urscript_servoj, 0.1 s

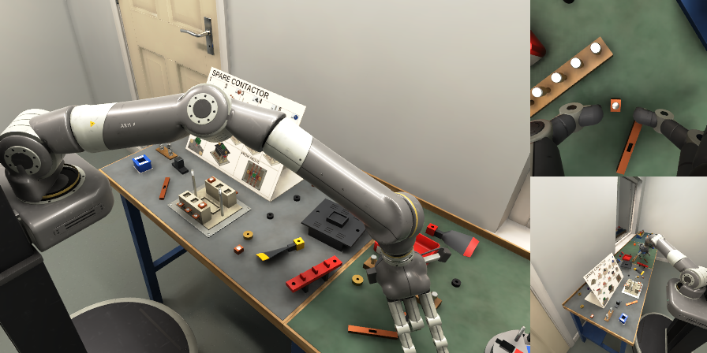R joints 47 74 -41 49 34 65 30, 448 -710 43, 17 -19 -97, -66 -75 3, 38, tips 0 -32 158, 30 124 157, 0 29 161, -30 125 157. Torso joints 717. Base. Camera -163 -877 831, 58 55 -60, 68 -74 -1
servoj([0.8137, 1.2912, -0.7134, 0.8610, 0.5901, 1.1428, 0.5297])
rq_move(192)
set_thumb([0.000, -0.032, 0.158])
set_index([0.030, 0.124, 0.157])
set_middle([0.000, 0.029, 0.161])
set_ring([-0.030, 0.125, 0.157])
set_torso([0.717])
set_base([0.000, 0.000, 0.0000])

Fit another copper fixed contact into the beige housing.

servoj([0.8126, 1.2924, -0.7110, 0.8595, 0.5928, 1.1362, 0.5291])
set_ring([-0.030, 0.124, 0.157])
set_base([0.000, 0.000, 0.0001])
